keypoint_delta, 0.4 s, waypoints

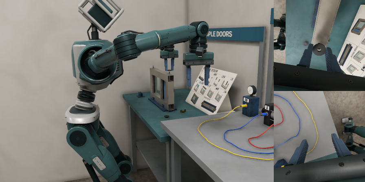R 236 214 1038, 0 100 0, -100 0 -6, 59. L 204 255 1725, 0 100 1, 97 0 24, 31. Base. Camera 546, -1 22 97, 100 4 0

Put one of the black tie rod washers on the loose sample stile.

R500500500 L500516500491499498508499502 B500500500
